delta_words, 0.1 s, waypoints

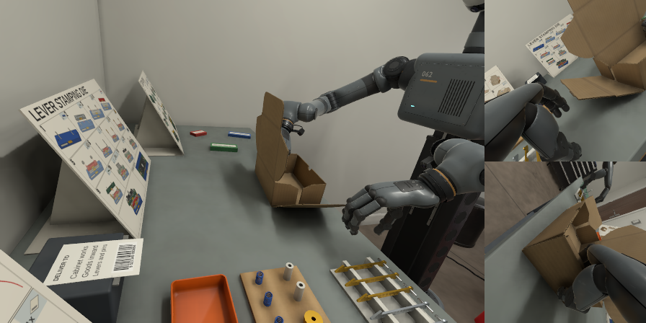R 141 339 820, -45 89 -7, 14 -1 -99, 4, tips 17 39 121, 25 59 122, 6 60 124, -14 61 120. L 297 295 442, -22 97 8, 98 21 1, 57, tips 17 -10 123, 27 -83 125, 6 -83 125, -16 -84 121. Base. Camera 369, 4 38 92, 99 -11 0

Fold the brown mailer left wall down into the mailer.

R down 10 away 3 tipright 1 close 4t504521490i499489496m500492497r500498499 L left 4 down 10 near 2 tipaway 0 close 1t500500500i500499500m500500500r500501500 B500500501
